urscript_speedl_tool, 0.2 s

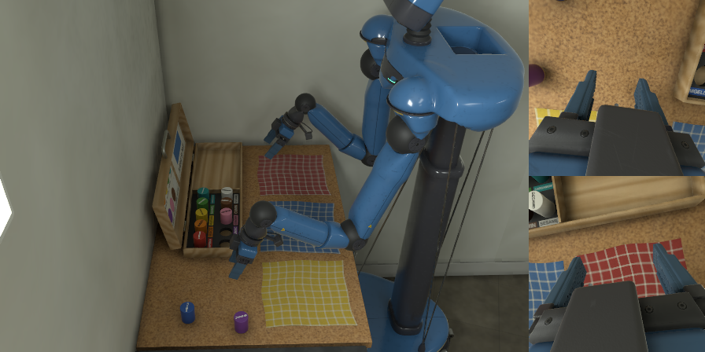R 23 1196 1765, -57 82 -2, -3 0 100, 94. L -82 1240 1194, -38 93 0, -3 -1 100, 54. Base. Camera 2154, 0 60 80, 100 -1 0

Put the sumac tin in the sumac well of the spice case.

speedl(in_tool([0.000, 0.000, 0.000, 0.00, 0.00, 0.00]), a=5) # right
rq_move(0) # right
speedl(in_tool([-0.023, -0.204, -0.008, 0.00, 0.00, 0.00]), a=5) # left
rq_move(108) # left
set_base([0.000, 0.000, 0.00])
